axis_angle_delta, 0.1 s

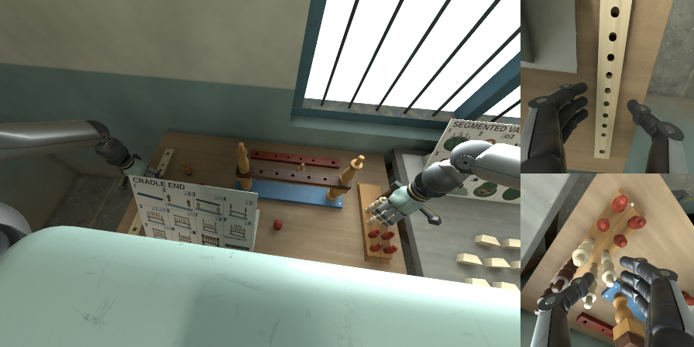R 407 -394 873, -5 5 -100, -71 71 7, 38, tips 0 -28 145, 23 27 147, 0 27 146, -23 27 146. L 442 535 787, 0 -4 -100, -1 100 -4, 58, tips 0 39 145, 23 -37 146, 0 -37 147, -23 -36 147. Base. Head 8 60. Camera 120 9 1542, 49 7 -87, 14 -99 0

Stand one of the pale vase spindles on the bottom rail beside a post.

right position: 0.0 0.0 0.0; gripper: 2.7; thumb: 0.0 0.8 0.0; index: 0.0 -0.5 0.0; middle: 0.0 -0.5 0.0; ring: 0.0 -0.6 0.0
left gripper: 5.8; thumb: 0.0 0.0 0.0; index: 0.0 0.0 0.0; middle: 0.0 0.0 0.0; ring: 0.0 -0.1 0.0
base: 0.0 0.0 0.0
